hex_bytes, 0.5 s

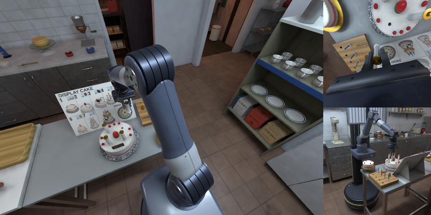R -204 558 490, 0 100 0, -93 0 -37, 22. Base. Camera 779, 0 76 65, 100 0 0

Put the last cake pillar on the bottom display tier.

A53B2D876800800800FFF800800800
